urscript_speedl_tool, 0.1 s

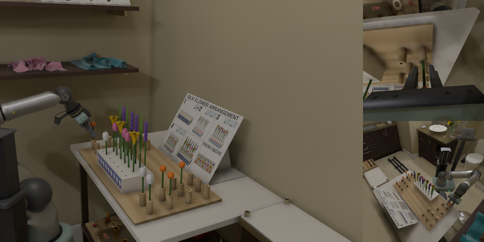R -383 579 1545, 46 85 27, -50 0 86, 24. Camera 670, 1 31 95, 100 -4 0

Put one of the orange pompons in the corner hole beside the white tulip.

speedl(in_tool([-0.002, 0.001, 0.005, 0.00, 0.00, 0.00]), a=5)
rq_move(199)
